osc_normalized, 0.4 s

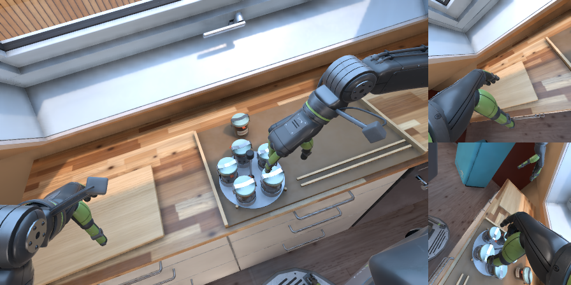R 343 -86 257, 4 -1 -100, 25 97 0, 55, tips 15 -1 124, 15 95 125, 7 44 74, -10 40 66, -21 39 60. L 463 337 306, 0 0 -100, -100 0 0, 96, tips 15 12 123, 21 -106 124, 4 -106 125, -13 -107 122, -28 -104 102. Base. Camera 149 156 720, 60 -23 -77, -53 -84 -16

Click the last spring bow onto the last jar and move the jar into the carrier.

done
